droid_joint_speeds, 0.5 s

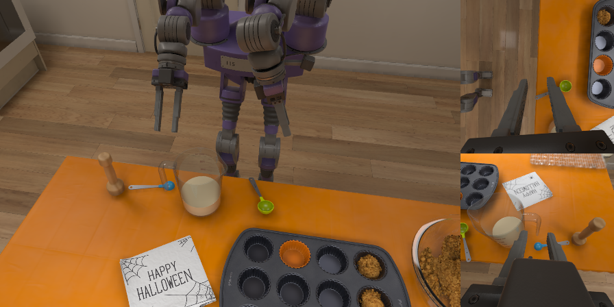R joints -2 17 135 1 39 2, 577 -155 188, 73 3 -69, 1 -100 -4, 32. L joints -12 28 110 -20 88 -68, 543 134 204, 3 33 -94, 99 13 7, 32. Torso joints 325. Camera 1175 108 756, -68 -12 -72, -17 99 0

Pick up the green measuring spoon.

[0.01, 0.60, 0.56, 0.04, -0.24, -0.04, 0.60, -0.22, 0.12, 0.59, -0.44, -0.38, -0.79, 0.60, 0.000]
